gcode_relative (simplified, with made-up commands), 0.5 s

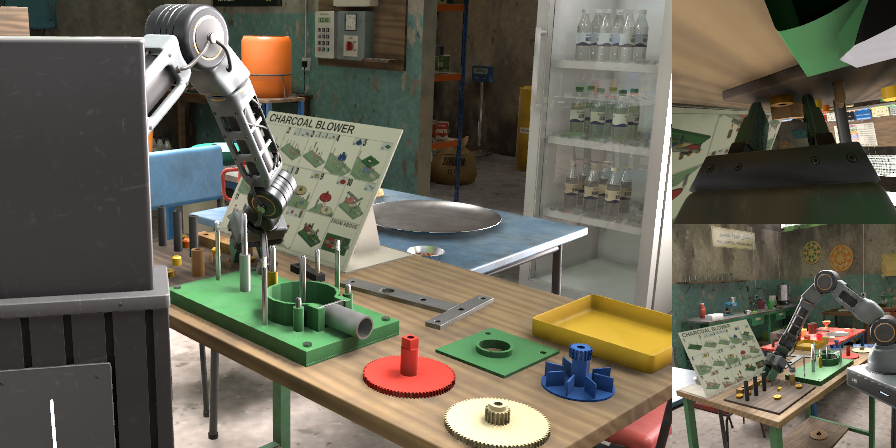R 477 -297 33, 66 16 -73, -23 97 0, 44. Base. Camera -1087 -109 474, 95 -22 -24, -22 -97 1

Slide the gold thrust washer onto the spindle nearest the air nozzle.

G91 G1 X0.1 Y-0.2 Z-2.1 A0.0 B0.0 C0.0 S39.1
